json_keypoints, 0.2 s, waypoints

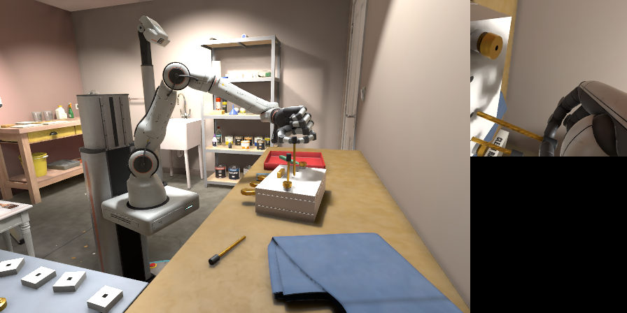R 619 188 219, 25 -93 -26, 97 23 10, 0, tips 26 50 154, 28 79 157, 9 64 89, -15 61 79, -31 59 72. Base. Camera 931 -649 385, -54 81 -24, 84 55 -2
{"arm": {"points": [589.1, 300.1, 250.5, 609.1, 186.0, 217.8, 628.5, 190.5, 219.9], "thumb": [25.9, 50.5, 153.9], "index": [28.1, 79.1, 156.6], "middle": [9.4, 64.2, 89.1], "ring": [-14.7, 61.2, 79.1], "little": [-31.5, 59.2, 72.0]}, "base": [0.0, 0.0, 0.000]}

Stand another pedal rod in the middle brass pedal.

{"arm": {"points": [589.2, 299.3, 250.9, 608.8, 185.2, 217.9, 628.2, 189.7, 219.7], "thumb": [29.9, 70.5, 144.1], "index": [29.6, 60.2, 145.3], "middle": [9.4, 64.3, 89.1], "ring": [-15.0, 61.6, 78.8], "little": [-30.3, 59.2, 72.4]}}
